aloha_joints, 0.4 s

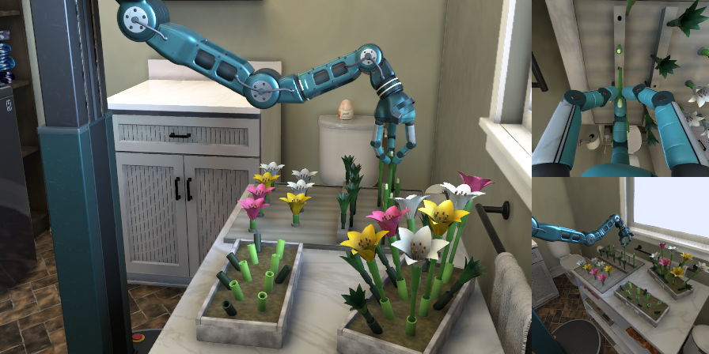R joints 3 55 59 -19 -78 -153, 693 -72 185, 0 0 -100, -84 54 0, 7, tips 0 -12 150, 10 6 150, -10 6 150. Torso joints 673. Base. Camera 527 -1429 585, -10 94 -32, 99 10 0
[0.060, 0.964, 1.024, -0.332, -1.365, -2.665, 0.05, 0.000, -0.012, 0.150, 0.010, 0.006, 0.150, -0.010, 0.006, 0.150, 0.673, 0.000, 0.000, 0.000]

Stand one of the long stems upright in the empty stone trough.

[0.155, 0.905, 1.230, -0.386, -1.514, -2.686, 0.00, 0.000, -0.004, 0.146, -0.002, -0.001, 0.143, 0.002, -0.001, 0.143, 0.673, 0.000, 0.000, 0.000]
